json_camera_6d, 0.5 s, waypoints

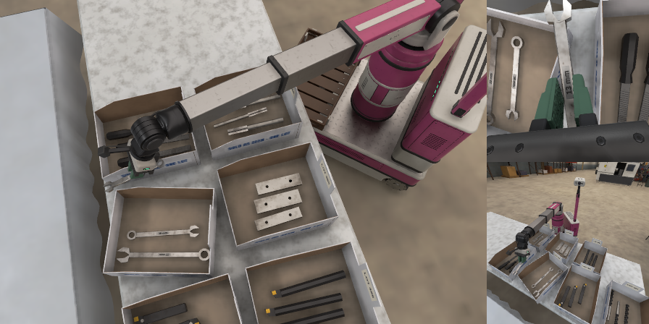R -315 27 1102, -39 55 74, -39 -82 41, 15. Camera 1187, -1 -38 -93
{"arm": {"position": [-0.315, 0.027, 1.102], "rotation": [-0.835, 0.132, -0.534, -0.392, -0.824, 0.410], "gripper": 0.015}}

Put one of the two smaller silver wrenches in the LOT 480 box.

{"arm": {"position": [-0.362, -0.088, 1.153], "rotation": [-0.542, 0.353, -0.762, -0.815, -0.443, 0.374], "gripper": 0.000}}
